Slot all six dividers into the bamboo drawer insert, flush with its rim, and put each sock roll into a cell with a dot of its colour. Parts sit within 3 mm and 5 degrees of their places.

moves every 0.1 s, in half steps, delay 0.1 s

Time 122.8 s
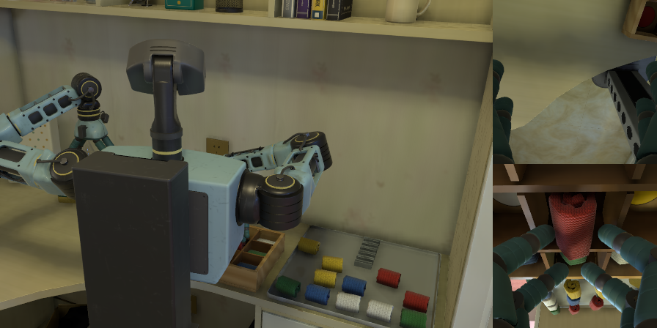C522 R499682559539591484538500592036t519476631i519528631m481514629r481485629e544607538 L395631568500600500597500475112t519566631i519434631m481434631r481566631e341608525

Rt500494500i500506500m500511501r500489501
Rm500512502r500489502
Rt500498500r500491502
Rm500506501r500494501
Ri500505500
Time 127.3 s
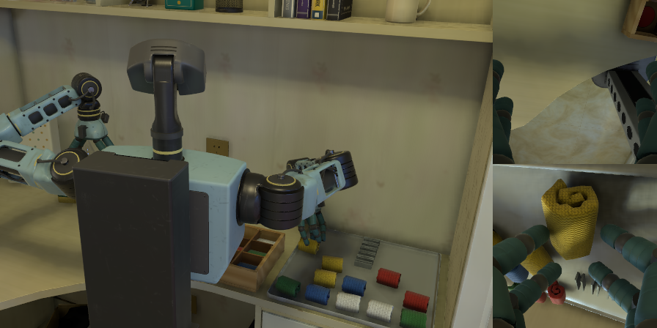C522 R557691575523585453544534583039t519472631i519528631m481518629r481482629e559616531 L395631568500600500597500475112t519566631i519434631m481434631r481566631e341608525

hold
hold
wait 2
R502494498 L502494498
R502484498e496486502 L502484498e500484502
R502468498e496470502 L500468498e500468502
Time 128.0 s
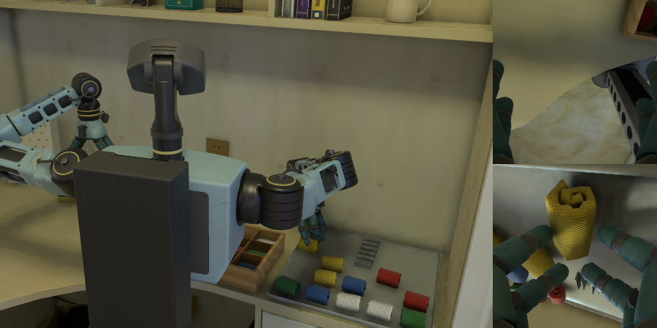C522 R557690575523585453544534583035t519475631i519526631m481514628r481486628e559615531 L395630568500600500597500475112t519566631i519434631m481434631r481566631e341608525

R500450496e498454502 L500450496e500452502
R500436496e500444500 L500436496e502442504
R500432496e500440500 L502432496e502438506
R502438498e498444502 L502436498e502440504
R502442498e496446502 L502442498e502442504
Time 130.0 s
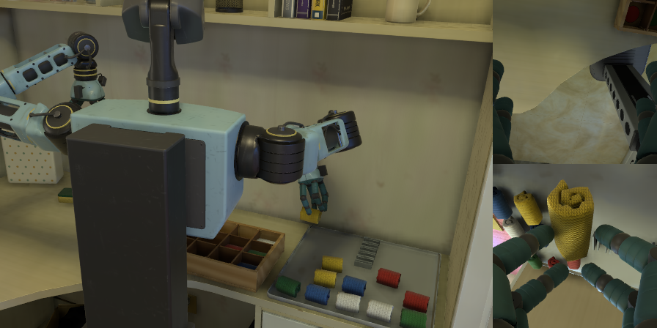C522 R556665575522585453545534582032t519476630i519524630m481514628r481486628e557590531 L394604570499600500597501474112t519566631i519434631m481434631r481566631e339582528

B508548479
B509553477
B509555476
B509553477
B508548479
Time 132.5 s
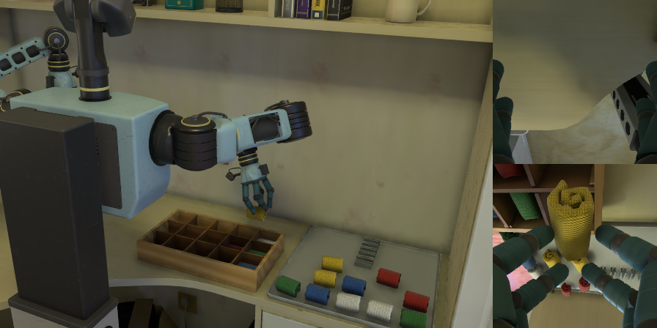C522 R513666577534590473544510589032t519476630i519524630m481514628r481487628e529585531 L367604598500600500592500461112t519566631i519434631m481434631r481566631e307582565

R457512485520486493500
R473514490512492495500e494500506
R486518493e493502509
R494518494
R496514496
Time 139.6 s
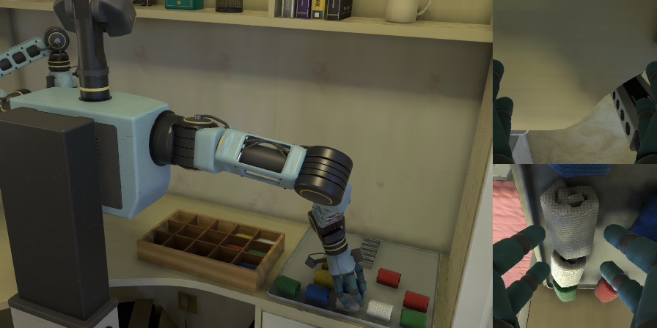C522 R574690506540591487530500595046t519469631i519531631m481531631r481469631e538589458 L367604598500600500592500461112t519566631i519434631m481434631r481566631e307582565

Rt500504499i500493499m500493499r500507499
Rt500507499i500488498m500490498r500510498
Rt500508498i500487497m500488497r500512497
Rt500510498i500486497m500490497r500510498
Rt500510498i500486497m500493498r500507498
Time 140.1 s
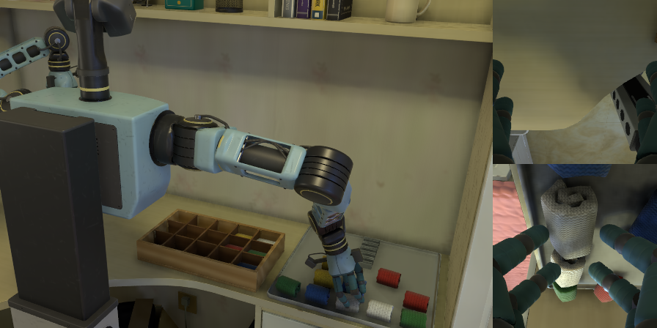C522 R574690506540591487530500595039t519472630i519528631m481517628r481482628e538589458 L367604598500600500592500461112t519566631i519434631m481434631r481566631e307582565

Ri500485497r500504499
R500500498m500498500
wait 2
R498474498
R498444498
R496406498
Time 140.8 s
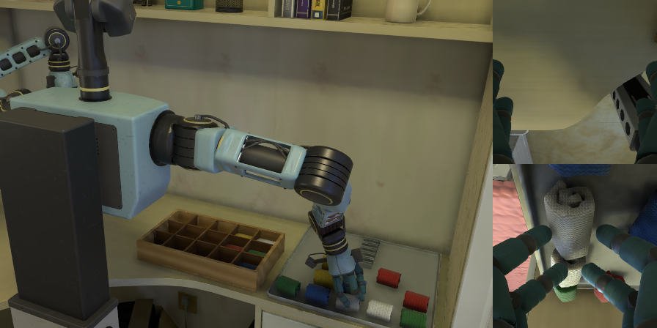C522 R574688506540591488530500595035t519474630i519525631m481514628r481486627e537588455 L367604599500600500592500461112t519566631i519434631m481434631r481566631e307582565

R490386503
R457398517500502500500
R420426533
R389460547498504500500
R373480554498504500500t500510499i500487497m500498500r500503500
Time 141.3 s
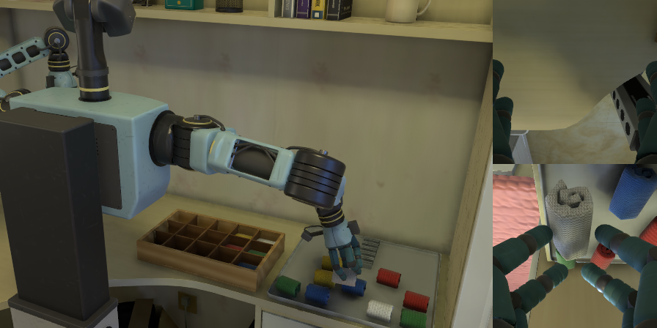C522 R566670510540591488531499595033t519475630i519524631m481513628r481486627e534586449 L367604598500600500592500461112t519566631i519434631m481434631r481566631e307582565

R365492557500504500500
R363496557500504500500
R361498557500506500500
R361498557
R361498557500504502500e535518640
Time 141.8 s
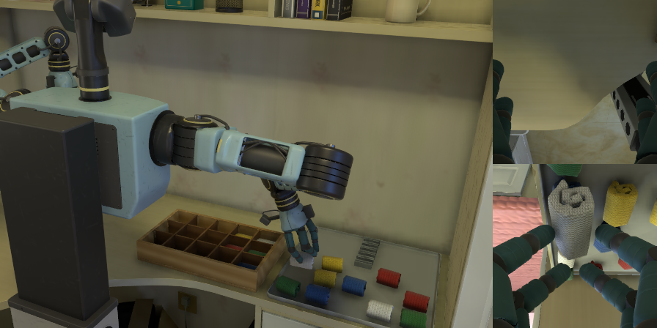C522 R538668522540590486534499594032t519477631i519524631m481512628r481489627e542589466 L367604598500600500592500461112t519566631i519434631m481434631r481566631e307582565

R363498557500504502500
R363496557
R363496555500504500500
R365498555500506500500e473530670
R371498553t500507498r500499500e458528659
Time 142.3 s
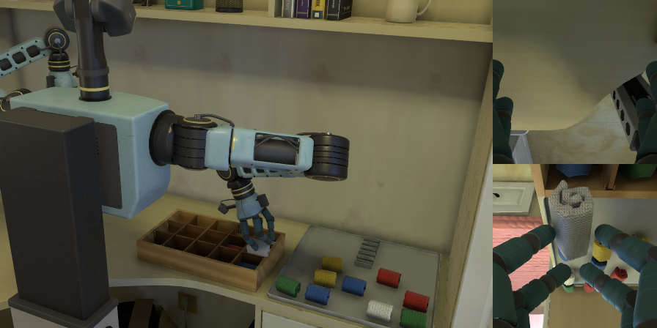C522 R510667535540590485536499593031t519477631i519524631m481512628r481489627e543594500 L367604599500600500592500461112t519566631i519434631m481434631r481566631e307582565

R396504541500504502500i500488496m500501500e456524623
R424510529t500506498
R455516515
R478520505t500508498i500487496m500499500
R492516501r500501500
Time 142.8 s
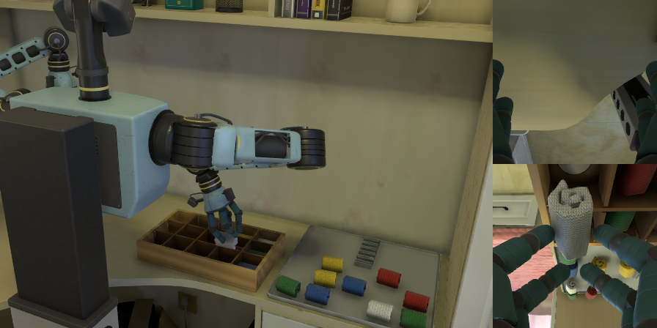C522 R493669542540590484538500592031t519476631i519523631m481512628r481488627e536598518 L366604599500600500592500461112t519566631i519434631m481434631r481566631e307582565

hold
hold
hold
hold
hold
hold
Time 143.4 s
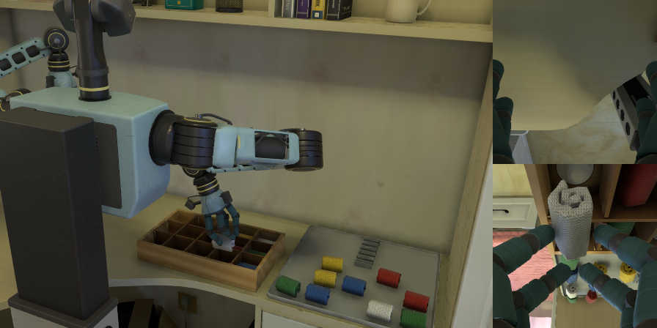C522 R492671542539591484538500592031t519477631i519523631m481511628r481489627e536599518 L367604599500600500592500461112t519566631i519434631m481434631r481566631e307582565

R502498498
hold
hold
R502500498
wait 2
R502516496
R502534498
R500548498
R500552498
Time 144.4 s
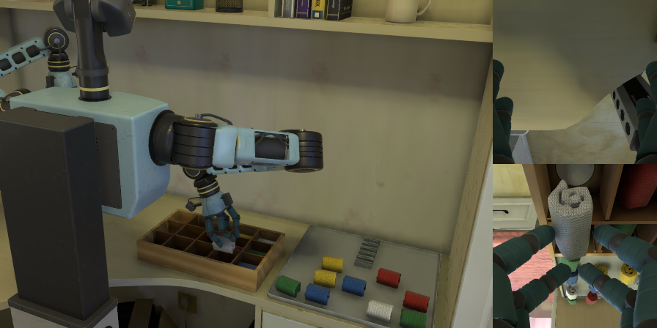C522 R492673542539591484538500592031t519477631i519523631m481511628r481489627e536600518 L367604599500600500592500461112t519566631i519434631m481434631r481566631e307582565

R500546498
R500536498t500506499i500491498
R502522498t500502499i500497499
Rt500499500i500501500m500501500r500499500
Rt500497500i500503500m500503500r500497500
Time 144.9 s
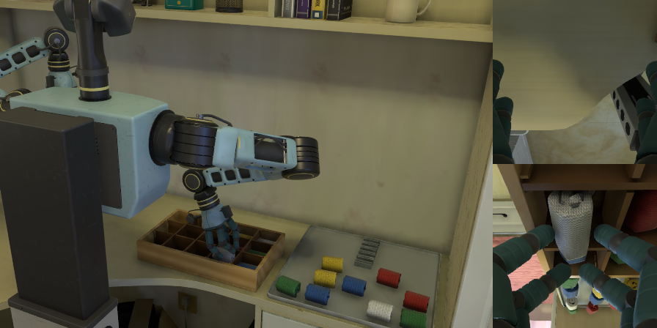C522 R492682542539591484538500592032t519476631i519524631m481511628r481489627e534604519 L367604599500600500592500461112t519566631i519434631m481434631r481566631e307582565

Rt500495500i500504500m500506501r500494501
Rt500494500i500506500m500513502r500487502
Rt500496500i500504500m500513503r500487503
Rt500498500i500501500m500511502r500489502
hold
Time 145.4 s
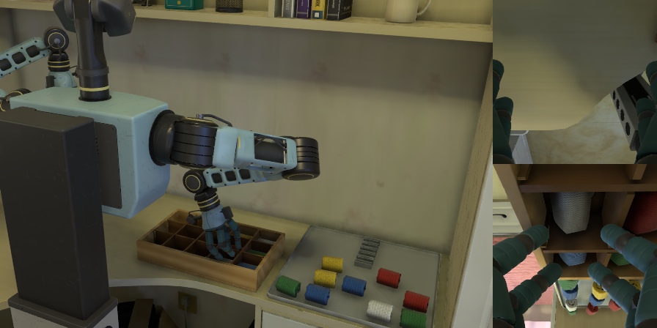C522 R493682542539591484538500592042t519471631i519529631m481524630r481476630e534604519 L367604599500600500592500461112t519566631i519434631m481434631r481566631e307582565

Rt500498501m500504501r500496501
hold
Rt500497501
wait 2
R506482496t500494500i500503500m500503500r500497500
R520466493500502500500t500493500
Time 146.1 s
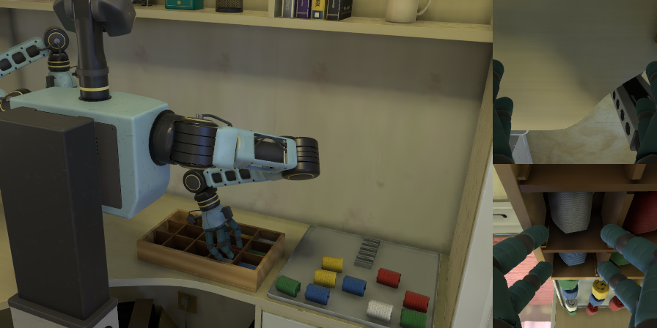C522 R493682542539591484538500592042t519471631i519529631m481529631r481471631e535604519 L367604599500600500592500461112t519566631i519434631m481434631r481566631e307582565

R553466486t500494500
R587476482t500501500e541458427
R613492477500502500500t500503500e544458405
R625500474e537462395
R626504472500502500500t500502500
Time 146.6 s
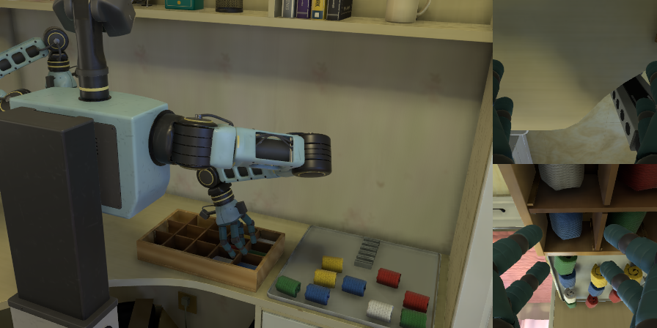C522 R507677540539591484539500592048t519467631i519532631m481531631r481469631e542596503 L367604599500600500592500461112t519566631i519434631m481434631r481566631e307582565

R627504474
R628504472500502498500
R629504474500502498500
R629504474500504498500
R629504474
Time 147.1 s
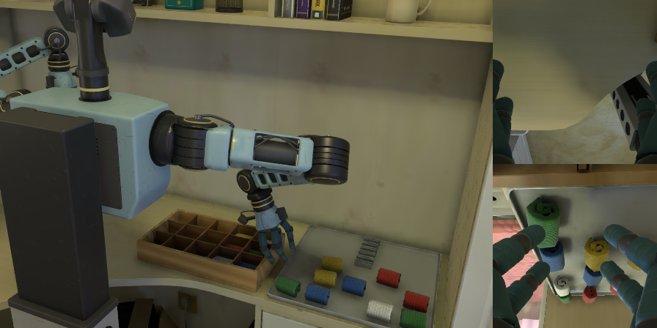C522 R534678534538591483541500591047t519468631i519532631m481531631r481469631e545592482 L367604598500600500592500461112t519566631i519434631m481434631r481566631e307582565

R628506472
R628506472
R627504474500502498500
R621504474
R601502479
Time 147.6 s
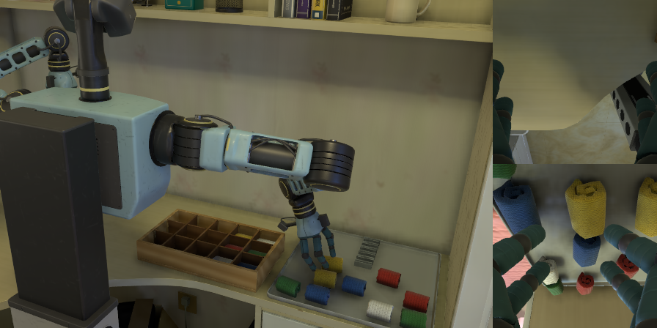C522 R561680529538591482542501591047t519468631i519532631m481531631r481469631e543590473 L367604598500600500592500461112t519566631i519434631m481434631r481566631e307582565

R577502485502502498500
R546500491
hold
hold
hold
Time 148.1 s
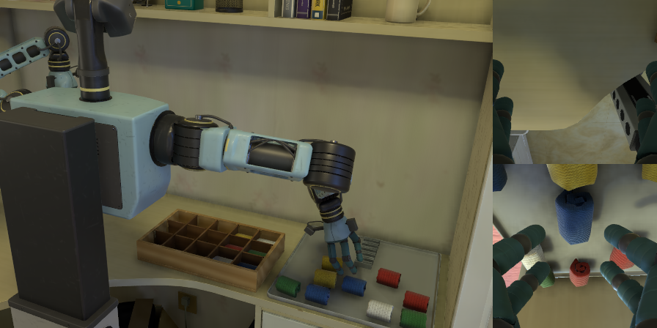C522 R574680526538591482543500590047t519468631i519532631m481531631r481469631e543590472 L367604598500600500592500461112t519566631i519434631m481434631r481566631e307582565

hold
hold
hold
R498500500
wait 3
R510510493
R523522488
R533534484
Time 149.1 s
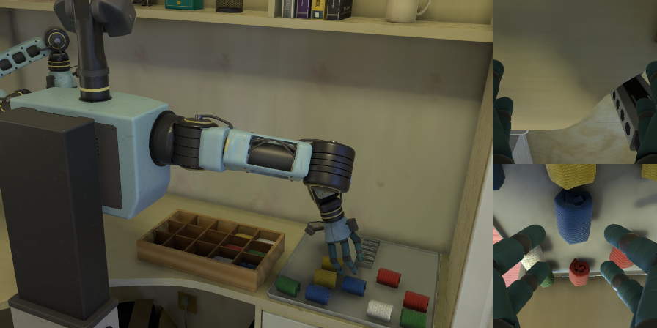C522 R575681526538591482543500590047t519468631i519532631m481531631r481469631e543590472 L367604598500600500592500461112t519566631i519434631m481434631r481566631e307582565

R537540484
R529540488
R519536491500500500500e506504526
R508524495
hold
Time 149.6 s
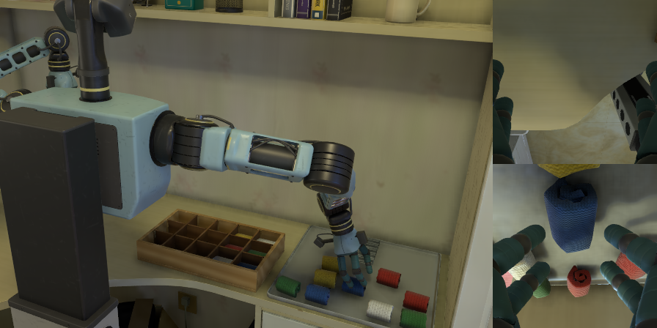C522 R581689524538591481543500590047t519468631i519532631m481531631r481469631e544592476 L367604598500600500592500461112t519566631i519434631m481434631r481566631e307582565

hold
Rt500506500i500494500m500494500r500506500
Rt500502500i500498500m500498500r500502500
Rt500505499i500493499m500493499r500507499
Rt500507498i500488498m500489498r500511498
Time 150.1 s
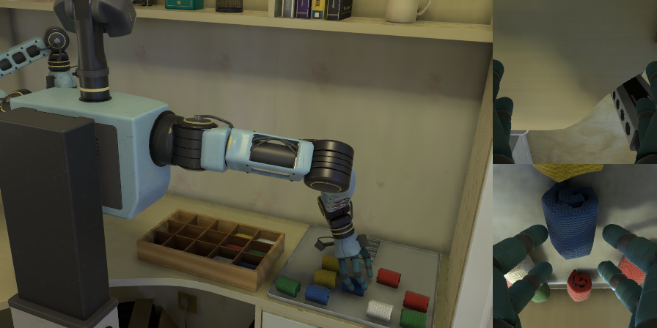C522 R581690524538591481543500590044t519471631i519530631m481529631r481472631e544592477 L367604598500600500592500461112t519566631i519434631m481434631r481566631e307582565

Rt500508498i500486497m500488497r500512497
Rt500510498i500485497m500489497r500511497
Rt500510498i500485497
Rt500511498i500485497m500495499
Rt500510498m500498500r500502500
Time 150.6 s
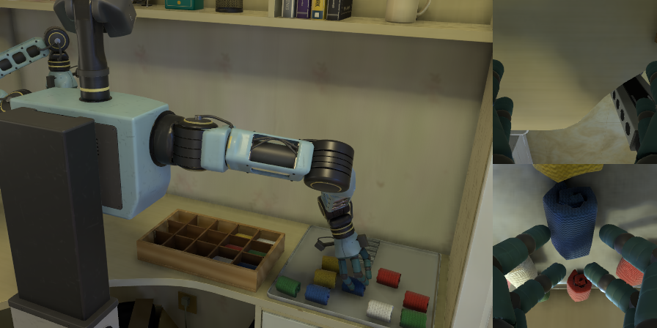C522 R581690524538591481543500590038t519473631i519527631m481515628r481485628e544592477 L367604598500600500592500461112t519566631i519434631m481434631r481566631e307582565

hold
hold
R500476498
R500448498
R498412500
R492390503
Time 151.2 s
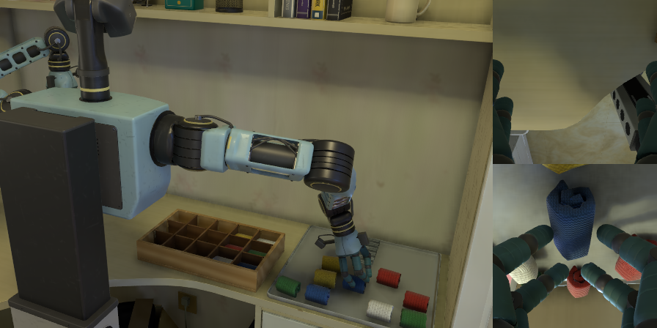C522 R581685524538591482543500590034t519475631i519525631m481513628r481487628e543590472 L367604599500600500592500461112t519566631i519434631m481434631r481566631e307582565

R463398514
R428422529
R397454543500498500500
R381476550
R373490554498498500500
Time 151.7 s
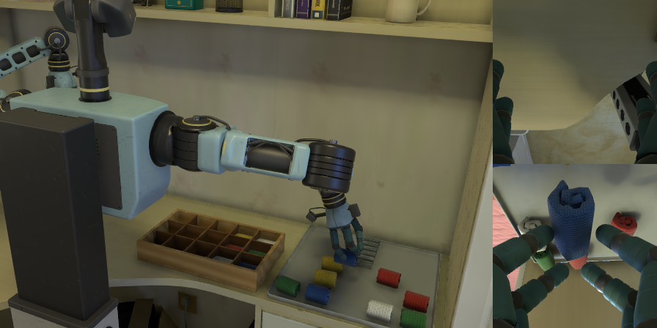C522 R569669529538591482543500590033t519476630i519525631m481513628r481487628e543588469 L367604598500600500592500461112t519566631i519434631m481434631r481566631e307582565

R369496555
R367498555500498502500
R365498553500498502500e510502590
R367498553e505500602
R367498553500498500500t500509499i500485496m500497500r500503500
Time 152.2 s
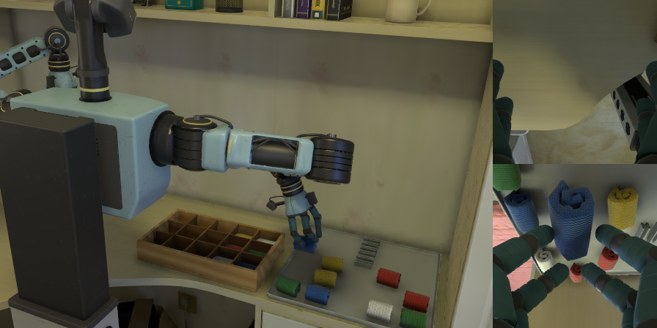C522 R542668541539591483541500591032t519476630i519525631m481513628r481487628e545589485 L367604598500600500592500461112t519566631i519434631m481434631r481566631e307582565

R369498553
R367498553500498502500
R367498553500498502500
R367498553t500508498i500488497m500501500r500498500e460514623
R367498553500498502500t500506498i500490497m500504501r500496501
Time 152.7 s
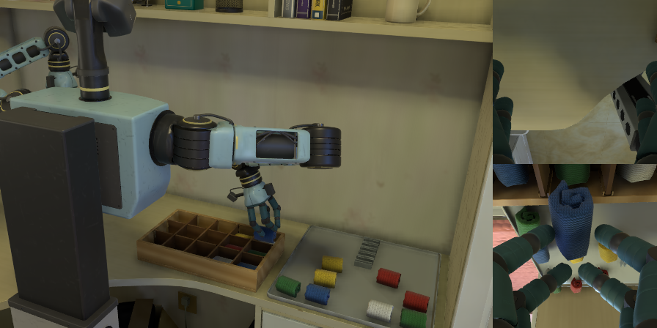C522 R515667552539590483540500592031t519477631i519524631m481510628r481490628e541592510 L367604599500600500592500461112t519566631i519434631m481434631r481566631e307582565

R369496553t500505499i500492498m500505502r500495502
R373496552500498502500m500505501r500495501
R381498548t500506498i500490497m500501500r500499500
R406504536t500507498m500499499
R435510524502498502500t500508498i500487497m500496499r500504499
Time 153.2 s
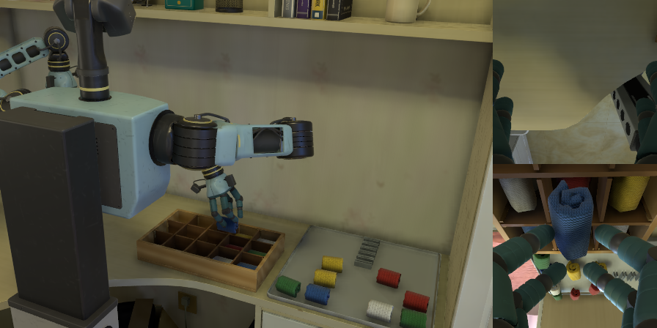C522 R489667564539590483539501592032t519476631i519524631m481515629r481485629e527597532 L367604599500600500592500461112t519566631i519434631m481434631r481566631e307582565

R465518512t500509498i500486496m500495499r500505499
R482520505i500485496m500496499
Ri500486496
R498508498t500508498i500487496m500501500r500499500
Rt500507499i500489497m500503501r500497501
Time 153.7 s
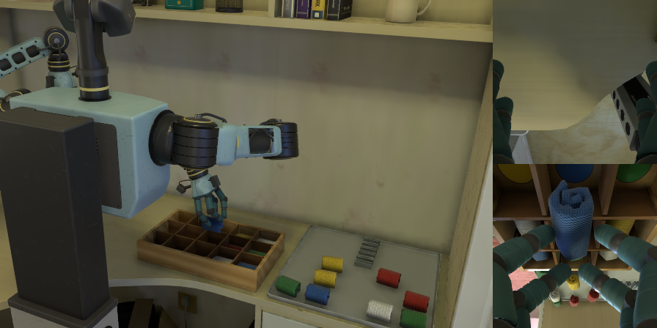C522 R482670566539591484538500592031t519477631i519524631m481510628r481489628e523599536 L367604599500600500592500461112t519566631i519434631m481434631r481566631e307582565

R502500498t500506499i500490498m500504501r500496501
Rt500505499i500491498m500504501
Ri500492498r500497501
Rm500503501
Ri500491497m500501500r500499500
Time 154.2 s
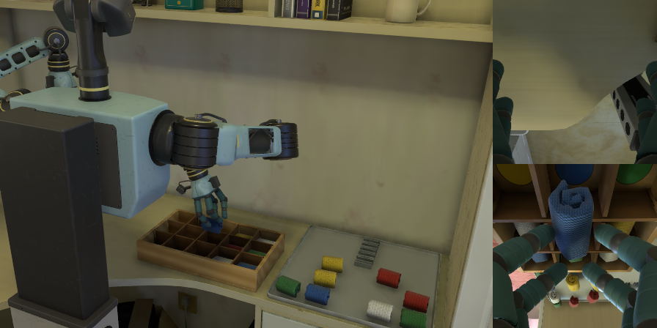C522 R482670566539591484538500592032t519476631i519524631m481516629r481485629e523599536 L367604599500600500592500461112t519566631i519434631m481434631r481566631e307582565

R504500496t500506498i500489497m500499499r500501499
Rt500507498i500488497m500497499r500502499
Rt500508498i500487496m500497499r500503499
Rt500509498i500485496m500496499r500504499
hold
hold
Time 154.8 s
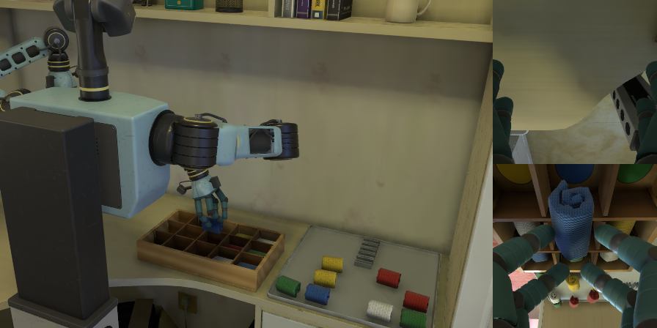C522 R483671566539591484538500592031t519477631i519524631m481512628r481488628e523599535 L367604599500600500592500461112t519566631i519434631m481434631r481566631e307582565

Rt500508498i500487496m500499500r500501500
R502508498t500506498i500489497m500502501r500498501
R502524498i500491497m500504501r500496501
R502540498t500505499i500491498m500504501r500496501e488512507
R500550498
R500550496500500500500t500508498i500487496m500498499r500502499
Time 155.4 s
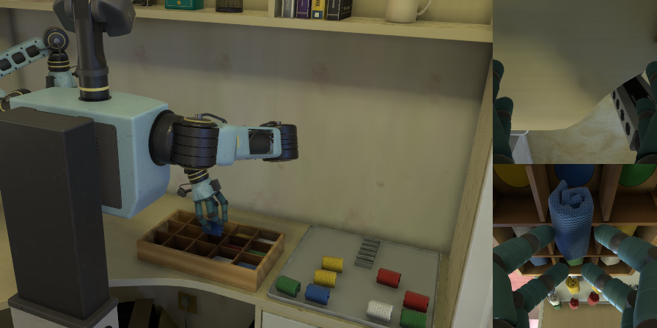C522 R483675566539591484538500592032t519476631i519524631m481514629r481486629e522601536 L367604599500600500592500461112t519566631i519434631m481434631r481566631e307582565

R500542496t500509498i500486496m500496499r500504499
R502528498t500505499i500493498m500498499r500502499
R502516498t500499500i500501500m500502501r500498501
Rt500497500i500502500m500505501r500495501
Rt500496500i500504500m500507501r500493501
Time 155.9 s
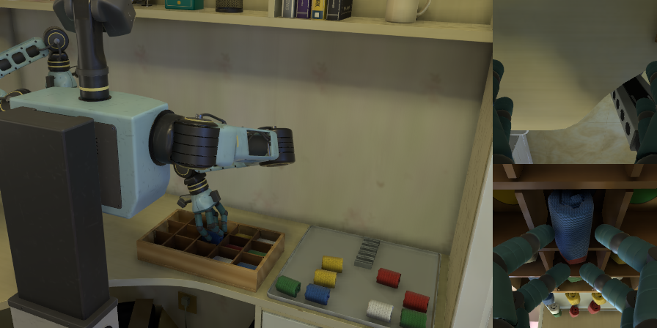C522 R483682566539591483538500592034t519475631i519525631m481513628r481487628e521604536 L367604599500600500592500461112t519566631i519434631m481434631r481566631e307582565

Rt500495500i500505500m500511501r500489501
Rm500511502r500489502
Rt500499500i500501500m500509502r500491502
hold
Rm500503501
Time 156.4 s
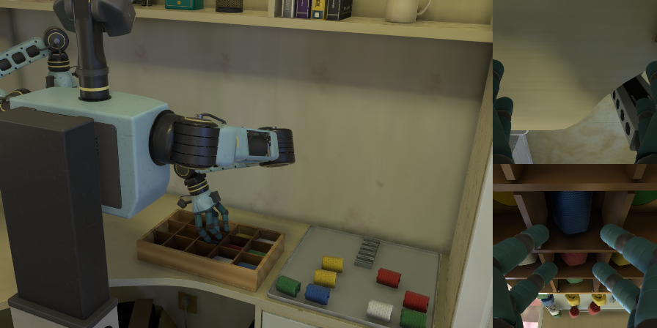C522 R483682566539591483538500592041t519471631i519529631m481526631r481474631e521604536 L366604599500600500592500461112t519566631i519434631m481434631r481566631e307582565

Rm500502500r500498500
Rt500499500
Rm500501500
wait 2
R509478491t500496500i500503500m500503500r500497500
R523460484
R554462464
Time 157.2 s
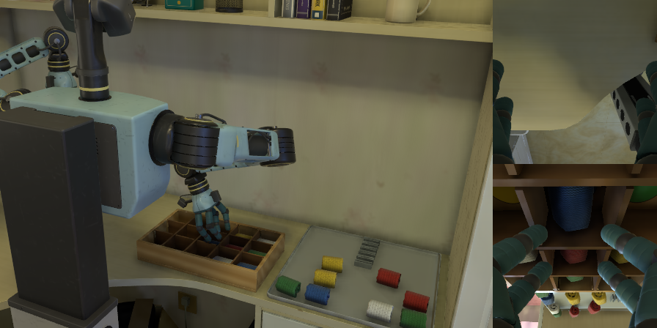C522 R484679565539591484538500592046t519468631i519530631m481530631r481470631e523602535 L366605599500600500592500461112t519566631i519434631m481434631r481566631e307582565

R587476444t500499500
R610492431500498498500t500501500e578470409
R621498424e575468395
R621502424e567468387
R621502422
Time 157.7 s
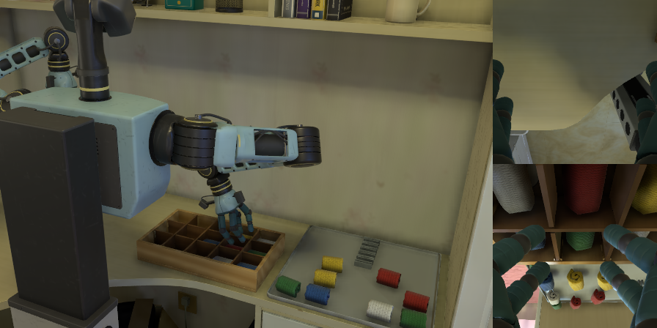C522 R505677553539591485537500593047t519468631i519531631m481531631r481469631e538596516 L367604599500600500592500461112t519566631i519434631m481434631r481566631e307582565

R621502424498498500500
R623504422
R623504424
R623504422
R623502422500498498500
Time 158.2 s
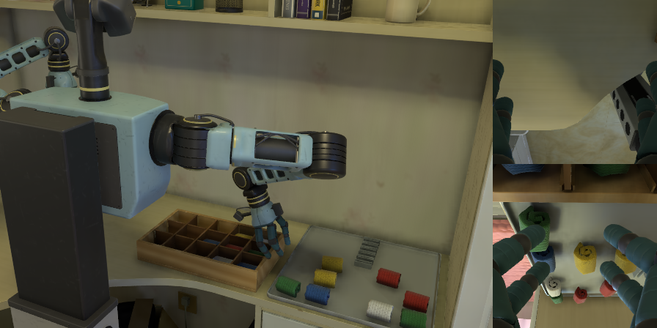C522 R531678537539591485536500593047t519468631i519531631m481531631r481469631e545592488 L367604598500600500592500461112t519566631i519434631m481434631r481566631e307582565

R623502422
R621502424
R621502424
R621502424500498498500
R623502422
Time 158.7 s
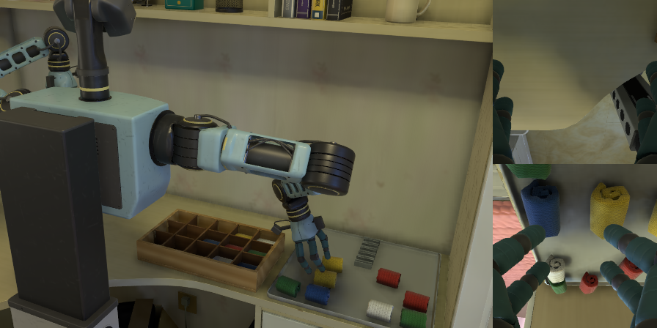C522 R557678521539591485535500593047t519468631i519531631m481531631r481469631e541589464 L367604598500600500592500461112t519566631i519434631m481434631r481566631e307582565

R623502424e470496436
R623502422500498498500
R621502424
R621502424
R621502426
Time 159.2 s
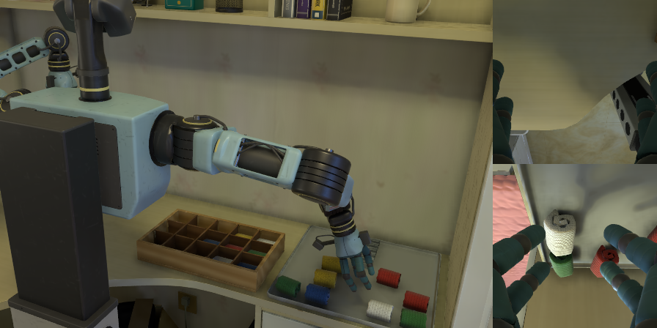C522 R583679505539591485534500594047t519468631i519531631m481531631r481469631e536588454 L367604598500600500592500461112t519566631i519434631m481434631r481566631e307582565

R618500428500498498500
R600500437
R577498451
R546498471
hold
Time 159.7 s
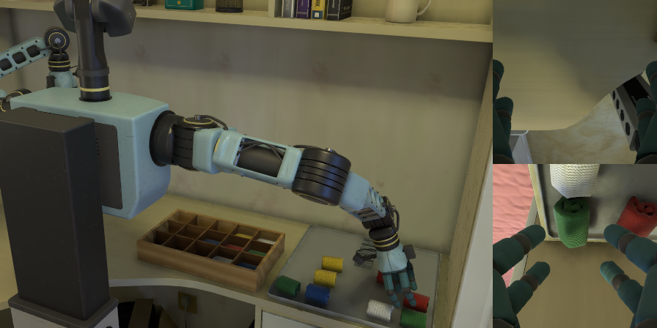C522 R603680493539591486534500594047t519468631i519531631m481531631r481469631e537588454 L367604598500600500592500461112t519566631i519434631m481434631r481566631e307582565

hold
hold
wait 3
R494500500
hold
hold
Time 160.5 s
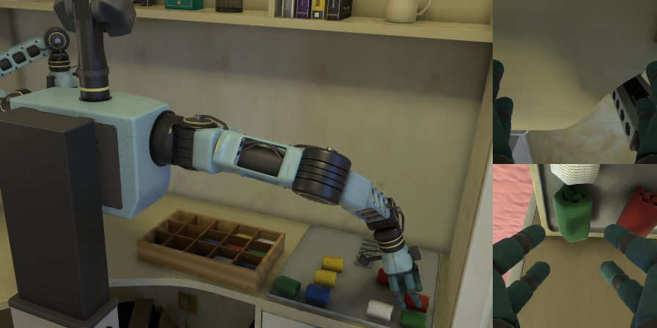C522 R603680493540591486534500594047t519468631i519531631m481531631r481469631e537588455 L367604598500600500592500461112t519566631i519434631m481434631r481566631e307582565

hold
hold
R512510495
R525522490500498500500
R535536488
R539542487500496500500
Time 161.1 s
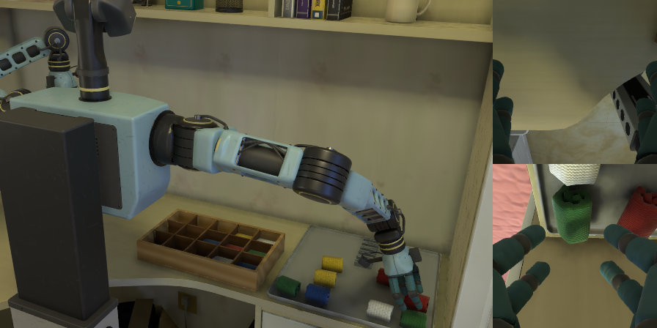C522 R605682492540591486533501594047t519468631i519531631m481531631r481469631e539588458 L367604598500600500592500461112t519566631i519434631m481434631r481566631e307582565

R531542490
R520536493
R508522495
hold
hold
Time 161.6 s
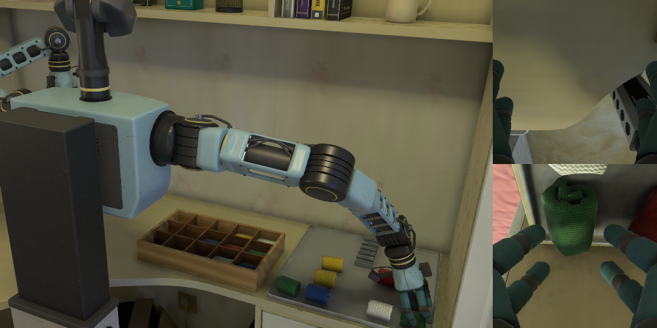C522 R611690491540591486532501595047t519468631i519531631m481531631r481469631e541590465 L367604598500600500592500461112t519566631i519434631m481434631r481566631e307582565

Rt500506500i500494500m500494500r500506500
Rt500502500i500498500m500498500r500503500
Rt500505499i500492499m500492499r500508499
Rt500507498i500487497m500489497r500511497
Rt500508498i500486497m500488497r500511497
